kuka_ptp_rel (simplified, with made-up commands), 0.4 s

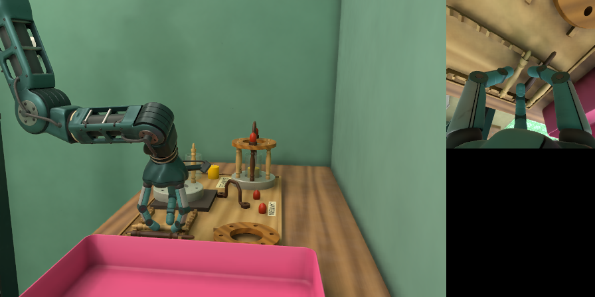R joints -1 13 82 40 -101 84, 442 73 42, 0 0 -100, 22 -98 0, 31, tips 0 -24 153, 20 12 153, -21 12 152. Torso joints 775. Base. Camera 849 -670 387, -34 92 -21, 94 35 1

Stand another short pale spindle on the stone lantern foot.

PTP_REL {A1 0.06, A2 0.13, A3 -2.33, A4 -0.24, A5 1.64, A6 -1.46}
GRIP(31.0)
